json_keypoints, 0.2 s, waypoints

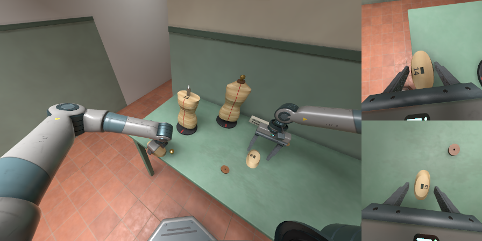R 442 -459 68, -12 8 -99, 67 74 -3, 86. L 563 108 19, 32 30 -90, 76 -65 5, 87. Base. Camera 136 -10 666, 70 -6 -71, -9 -100 0
{"right": {"points": [456.5, -468.3, 187.1, 406.1, -498.0, 69.8, 477.2, -420.1, 66.9]}, "left": {"points": [524.8, 72.0, 127.1, 603.5, 73.2, 22.0, 522.9, 142.9, 16.5]}, "base": [0.0, 0.0, 0.000]}

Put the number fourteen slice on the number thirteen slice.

{"right": {"points": [456.2, -468.3, 186.6, 405.8, -498.2, 69.3, 476.9, -420.2, 66.4]}, "left": {"points": [510.3, 82.8, 124.8, 600.2, 74.7, 29.2, 520.9, 143.3, 8.6]}, "base": [0.0, 0.0, 0.001]}
